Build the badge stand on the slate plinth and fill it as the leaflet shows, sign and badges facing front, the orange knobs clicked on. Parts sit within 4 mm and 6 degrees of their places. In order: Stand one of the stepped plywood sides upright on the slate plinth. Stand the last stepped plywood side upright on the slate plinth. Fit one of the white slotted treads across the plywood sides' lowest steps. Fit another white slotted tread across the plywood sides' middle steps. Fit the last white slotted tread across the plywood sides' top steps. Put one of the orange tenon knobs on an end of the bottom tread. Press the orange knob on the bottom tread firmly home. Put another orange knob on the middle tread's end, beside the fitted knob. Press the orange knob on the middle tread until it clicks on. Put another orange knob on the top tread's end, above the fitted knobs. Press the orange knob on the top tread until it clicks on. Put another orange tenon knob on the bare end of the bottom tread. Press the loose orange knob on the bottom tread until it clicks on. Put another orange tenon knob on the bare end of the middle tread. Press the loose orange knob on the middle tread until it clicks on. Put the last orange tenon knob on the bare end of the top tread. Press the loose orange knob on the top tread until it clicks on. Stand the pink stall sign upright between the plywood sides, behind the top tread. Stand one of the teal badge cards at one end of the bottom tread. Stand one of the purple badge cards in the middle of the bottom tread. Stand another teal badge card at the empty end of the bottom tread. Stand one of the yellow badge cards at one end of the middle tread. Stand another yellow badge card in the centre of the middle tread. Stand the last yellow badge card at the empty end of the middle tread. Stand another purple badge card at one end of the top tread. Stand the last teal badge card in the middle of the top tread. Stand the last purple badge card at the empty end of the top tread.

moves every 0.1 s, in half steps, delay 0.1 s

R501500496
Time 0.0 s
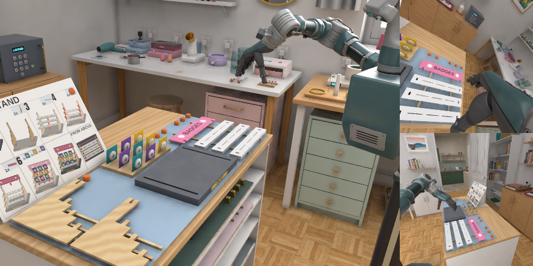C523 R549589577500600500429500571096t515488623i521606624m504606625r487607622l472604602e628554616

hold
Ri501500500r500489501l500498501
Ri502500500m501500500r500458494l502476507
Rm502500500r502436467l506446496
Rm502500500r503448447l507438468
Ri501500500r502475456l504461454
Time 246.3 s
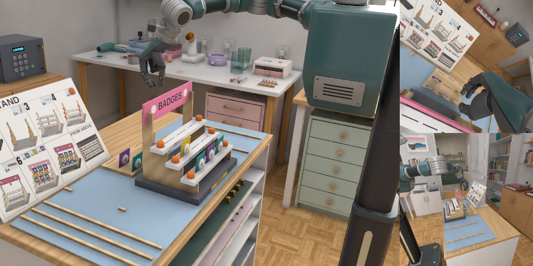C523 R468588533523597488415526546016t515531624i524562626m507562625r490540566l479539560e549525571

R473586547493500486500
R475588546495500487500e476550480
R476588544494498488500e469550472
R475588546492498488500
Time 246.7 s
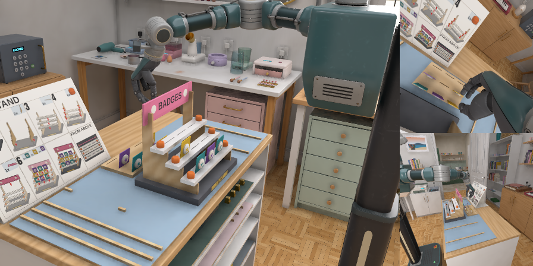C523 R462607544534593483418538543016t515531624i524562626m507562625r490540566l479539560e543537567

R480586543494500488500
R484582535496500489500
R495568521497500493500
R507554506498500498500
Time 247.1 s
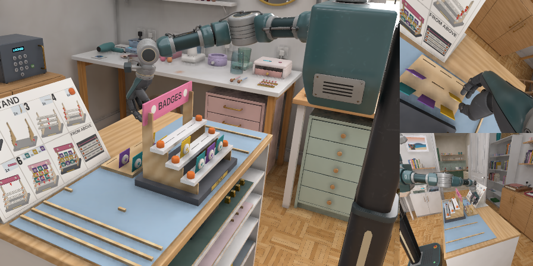C523 R457625553542588479422547540016t515531624i524562626m507562625r490540566l479539560e537549558

R511536498500500500500
R512522494
R508508494
R503502495
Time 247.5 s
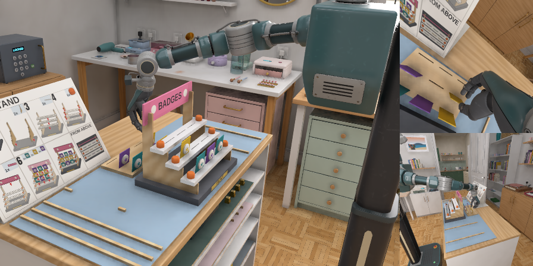C523 R459632553543588478422548540016t515531624i524562626m507562625r490540566l479539560e538552558

hold
hold
R503504497
R507510495
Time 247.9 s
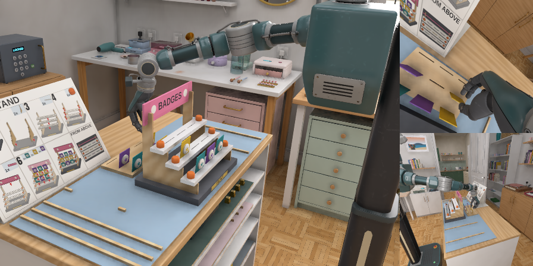C523 R459633553543588479422548540016t515531624i524562626m507562625r490540566l479539560e538553558

R510518492
R512522491
R512520491
R510514494
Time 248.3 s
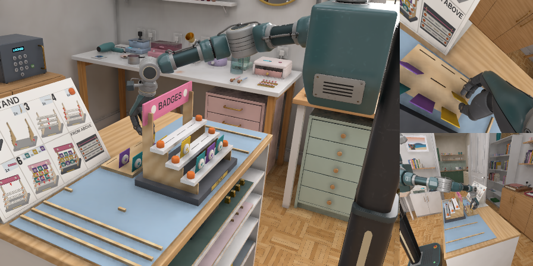C523 R461637552543588479422548540016t515531624i524562626m507562625r490540566l479539560e539555558

hold
R503500497
Rt500503500i500496500m500497500
Rt500505500i500494500m500495500
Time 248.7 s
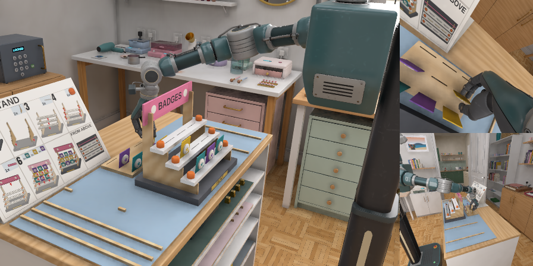C523 R462638551543588479422548540016t515531624i524562626m507562625r490540566l479539560e539555559

Rt500505500i500494500m500495500
Rt500505500i500494500m500494500
Rt500505500i500494500m500494500
Rt500503500i500497500m500494500
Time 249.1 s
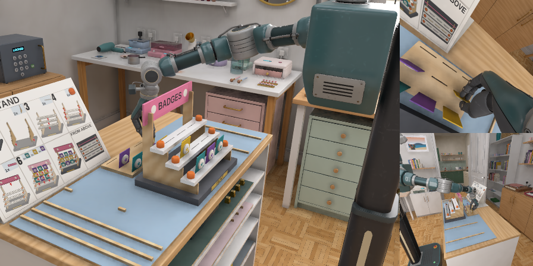C523 R462638551543588479422548540005t515536625i524556626m507556626r490540566l479539560e539555559

Rt500504499i499497499m500498499
R503500497t501510496i498495497m499496497r500501498l500501498
Rt502515494i498493497m499494496r500500497l501500497
Rt502515494m499493496
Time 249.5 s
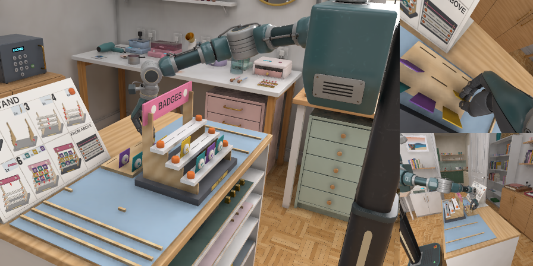C523 R462638551543588479422548540002t515537625i524554626m506555626r490540565l479539559e539555559

Rr500500497l501500497
Ri498492497m499492496r500500497
Rl500500497
Rt501512496r500500497l500500498
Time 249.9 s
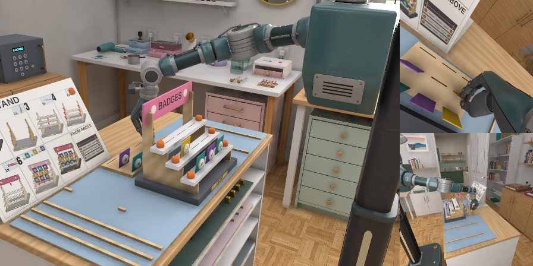C523 R462638551542588479422547540001t515539624i524554626m506556625r490540561l479539556e539555559

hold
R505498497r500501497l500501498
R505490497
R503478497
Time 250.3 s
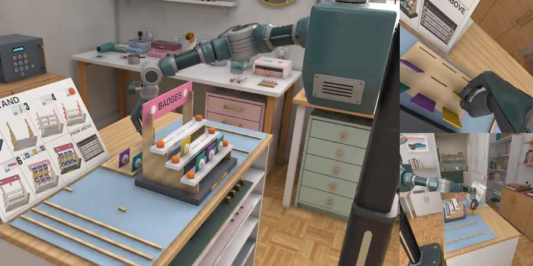C523 R462638552542588479422547540001t515538624i523554626m506555625r491540558l479540553e539555559

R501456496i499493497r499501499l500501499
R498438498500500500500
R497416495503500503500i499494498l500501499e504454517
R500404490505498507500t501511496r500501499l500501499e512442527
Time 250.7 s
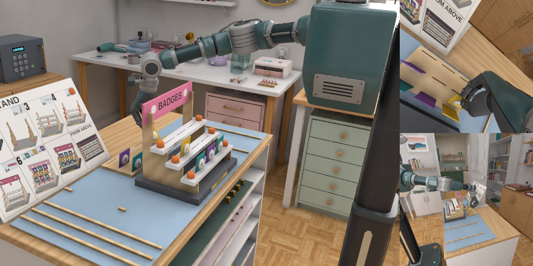C523 R461628552542588479422547540000t515540623i524552625m506553624r490541557l478541552e541548563

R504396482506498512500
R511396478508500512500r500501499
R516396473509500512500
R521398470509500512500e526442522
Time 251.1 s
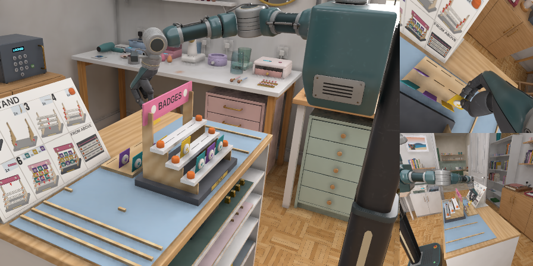C523 R462606548534593484418538542000t515540623i524552625m506553624r490542556l478542551e547535570

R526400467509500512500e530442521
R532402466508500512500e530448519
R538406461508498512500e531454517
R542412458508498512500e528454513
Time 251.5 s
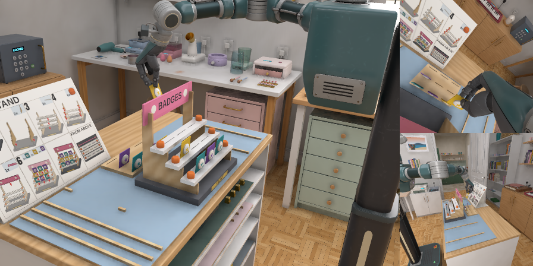C523 R468584542524596491414526544000t515540623i524552625m506553624r490542556l478542551e553523575

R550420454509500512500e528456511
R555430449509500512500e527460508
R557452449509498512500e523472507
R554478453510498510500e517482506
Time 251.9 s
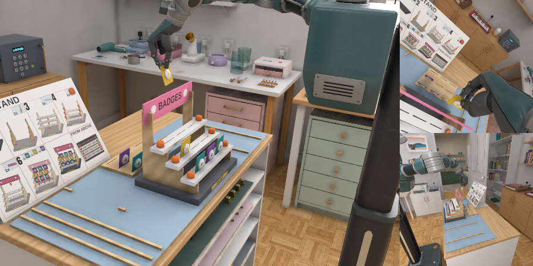C523 R479568533514599498412514545000t515540623i524552625m506553624r490542556l478542551e559514577

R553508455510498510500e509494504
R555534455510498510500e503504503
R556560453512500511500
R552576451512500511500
